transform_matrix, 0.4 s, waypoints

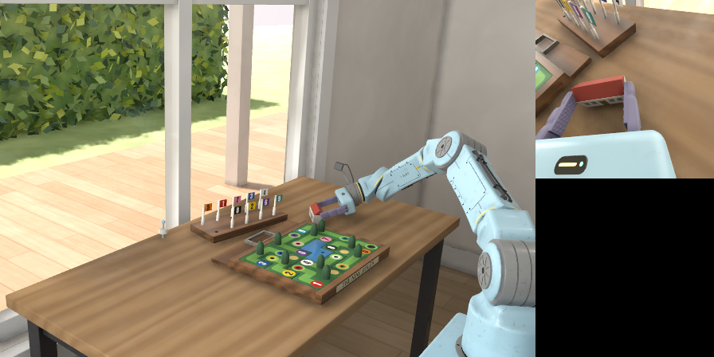R 674 -335 809, 70 63 -34, 67 -75 0, 70. Base. Camera -131 1047 1407, 56 -77 -31, -80 -60 5
matrix: 0.256 0.666 0.701 0.674 0.228 -0.746 0.626 -0.335 0.939 -0.001 -0.343 0.809; gripper: 0.070
base: 0.000 0.000 0.000

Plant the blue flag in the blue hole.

matrix: 0.257 0.666 0.701 0.674 0.230 -0.746 0.625 -0.335 0.939 0.001 -0.345 0.831; gripper: 0.072
